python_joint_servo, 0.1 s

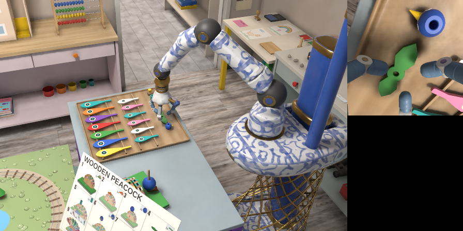R joints 42 47 -9 99 12 34 -59, 377 -364 32, 0 0 -100, 100 1 0, 46, tips 0 -32 133, 26 15 133, -26 15 133. Torso joints 548. Base. Camera 836 960 1140, -29 -73 -62, -94 35 2
arm.servo_j([0.740, 0.825, -0.154, 1.730, 0.204, 0.597, -1.023])
arm.gripper.move(0.046)
arm.move_thumb(0.000, -0.032, 0.133)
arm.move_index(0.026, 0.015, 0.133)
arm.move_middle(-0.026, 0.015, 0.133)
torso.move(0.548)
base.move(0.000, 0.000, 0.000)

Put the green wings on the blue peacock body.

arm.servo_j([0.741, 0.833, -0.153, 1.728, 0.205, 0.592, -1.023])
arm.move_index(0.027, 0.016, 0.133)
arm.move_middle(-0.026, 0.016, 0.133)
